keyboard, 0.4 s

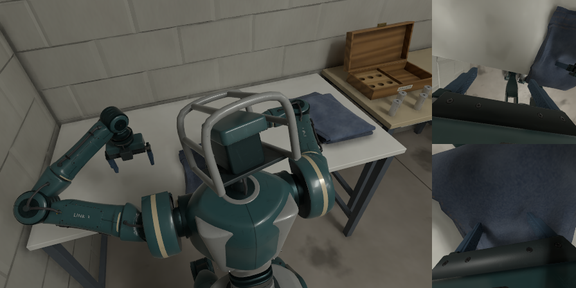R -36 846 737, -2 100 1, -97 -2 -22, 94. L -325 642 619, -3 100 9, 97 1 25, 110. Base. Camera 1673, -5 67 74, 100 7 0

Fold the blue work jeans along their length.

R> d2 r1 s1 q1
